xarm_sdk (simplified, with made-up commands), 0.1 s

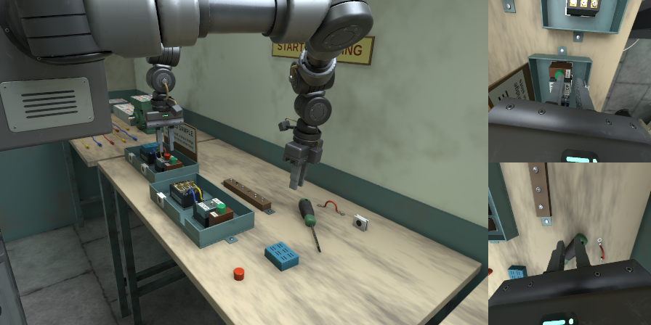R 574 -225 905, -2 12 -99, 99 14 0, 19. L 394 162 937, 1 0 -100, -97 22 -1, 22. Camera -48 -738 1272, 60 71 -36, 77 -64 2
right.set_servo_cartesian([574.3, -225.1, 905.4, -179.8, -6.8, 98.3])
right.set_gripper_position(146)
left.set_servo_cartesian([393.9, 162.5, 937.3, -179.6, 0.1, -102.9])
left.set_gripper_position(170)

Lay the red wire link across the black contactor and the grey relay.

right.set_servo_cartesian([627.3, -263.2, 896.2, -179.8, -2.5, 98.3])
left.set_servo_cartesian([398.7, 169.6, 937.2, -179.6, 0.1, -94.4])
